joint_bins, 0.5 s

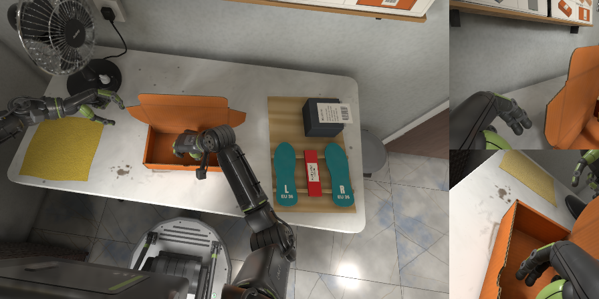R joints 23 19 -36 92 55 -72 -46, 422 -40 34, 0 1 -100, 18 98 1, 36, tips 15 21 124, 24 72 125, 6 73 125, -10 40 66, -21 39 59. L joints 37 57 -58 84 -39 34 136, 495 197 134, -7 -72 -69, -88 37 -29, 42, tips 14 -18 124, 24 -75 125, 7 -75 125, -9 -41 66, -22 -39 59. Torso joints 454. Base. Camera 173 -187 809, 35 4 -94, 14 -99 1

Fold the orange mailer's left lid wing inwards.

128 128 128 128 128 128 128 97 128 128 128 128 128 128 128 128 128 128 128 128 128 128 128 122 108 130 117 151 91 158 112 128 128 128 128 128 128 128 128 128 128 128 128 128 128 128 128 128 128 128
